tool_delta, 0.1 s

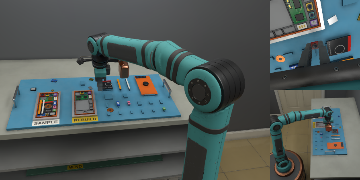R -113 650 983, -1 99 10, -20 -10 98, 17. Camera 710, 4 55 83, 100 -8 0

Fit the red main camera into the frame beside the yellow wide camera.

R573506507497501499498
